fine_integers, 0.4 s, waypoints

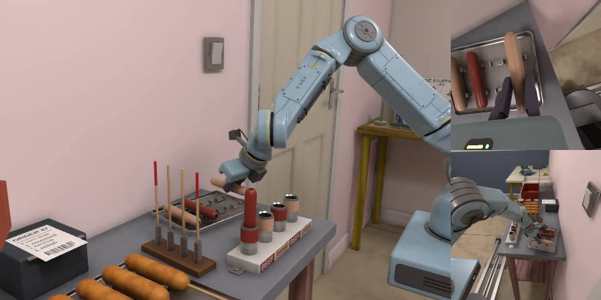R 545 287 58, 56 -12 -82, -20 -98 1, 21. Base. Camera 36 1100 386, 54 -81 -24, -83 -56 1
54484,28686,5767,29160,-2934,9222,2131,0,0,0

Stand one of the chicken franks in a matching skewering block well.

52241,29361,10407,27601,4065,9061,1607,0,9,0
